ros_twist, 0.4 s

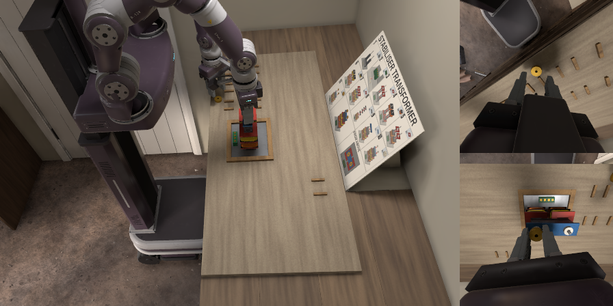R 385 -155 170, 0 0 -100, -18 98 0, 26. L 277 76 75, 0 0 -100, 71 71 0, 40. Base. Camera 411 -958 1007, -7 62 -78, 100 1 -9

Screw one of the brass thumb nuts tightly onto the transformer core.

right_twist: {linear: {x: 0.001, y: -0.001, z: -0.001}, angular: {x: -0.01, y: 0.00, z: -2.07}}
right_gripper: {position: 0.000}
left_twist: {linear: {x: 0.000, y: 0.000, z: 0.000}, angular: {x: 0.00, y: 0.00, z: 0.00}}
left_gripper: {position: 0.040}
cmd_vel: {linear: {x: 0.000, y: 0.000}, angular: {z: 0.000}}
